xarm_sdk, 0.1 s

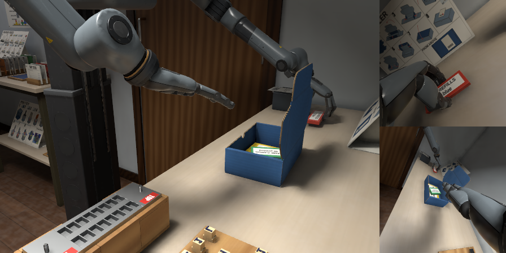R 369 -301 171, 11 13 -99, 63 75 17, 28, tips 58 103 74, 33 142 96, 6 153 101, -22 144 97. L 658 330 30, 0 0 -100, -97 23 0, 40, tips 17 -18 123, 26 -74 125, 6 -74 124, -15 -74 121. Base. Camera 577 -831 376, -32 88 -34, 94 33 -1
right.set_servo_cartesian([368.9, -301.0, 171.2, 170.2, -0.2, 140.0])
right.set_gripper_position(251)
right.move_thumb(58.1, 102.9, 74.1)
right.move_index(33.3, 142.3, 96.4)
right.move_middle(5.6, 153.1, 101.5)
right.move_ring(-21.8, 144.0, 97.2)
left.set_servo_cartesian([658.1, 330.4, 30.3, -179.8, -0.2, -103.4])
left.set_gripper_position(355)
left.move_thumb(17.2, -17.6, 123.4)
left.move_index(26.0, -74.2, 124.8)
left.move_middle(5.6, -74.2, 124.2)
left.move_ring(-15.0, -73.8, 121.3)
base.move(0.0, 0.0, 0.0)

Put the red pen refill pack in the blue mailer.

right.set_servo_cartesian([368.6, -301.1, 171.3, 170.1, -0.2, 140.0])
right.set_gripper_position(255)
right.move_ring(-22.1, 144.8, 96.5)
left.set_servo_cartesian([657.6, 329.8, 73.0, -179.8, -0.3, -103.4])
left.set_gripper_position(222)
left.move_thumb(18.2, -30.9, 121.5)
left.move_index(25.1, -66.7, 123.6)
left.move_middle(5.6, -69.9, 123.2)
left.move_ring(-15.0, -72.8, 120.9)
